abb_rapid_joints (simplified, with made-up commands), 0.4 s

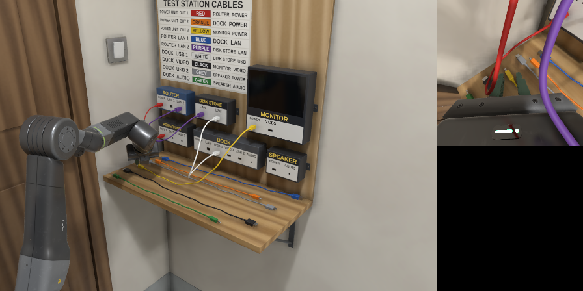R joints -22 26 69 32 50 -48, 629 268 840, 39 59 -70, 84 -54 1, 26. Torso joints 125. Base. Camera -201 -777 1426, 72 58 -37, 63 -78 0
MoveAbsJ [-22.0,26.3,68.5,31.9,50.2,-48.5], v10, fine, tool0;
g_MoveTo 25.7;
Set_torso [124.6];
Set_base [0.0,0.0,0.0];

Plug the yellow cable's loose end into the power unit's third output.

MoveAbsJ [-21.1,27.5,67.1,34.1,52.7,-52.7], v30, fine, tool0;
Set_base [-0.1,0.0,0.0];
